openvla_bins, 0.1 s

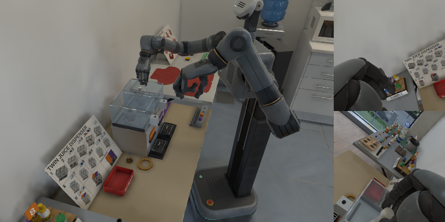R -121 -164 1385, -1 84 54, -28 52 -81, 13, tips 17 31 123, 25 62 125, 6 60 124, -14 43 56. L 74 -57 811, -10 80 59, 99 8 6, 34, tips 16 -21 123, 26 -72 125, 6 -72 124, -13 -40 67. Base. Camera 1115, 1 -81 -59

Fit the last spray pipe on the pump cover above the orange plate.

116 136 125 127 140 136 0 128 128 128 128 128 128 128 128 128 128 128 128 128 128 128 128 128 128 91 128 128 128 128 128 128 128 128 128 128 128 128 128 128 128
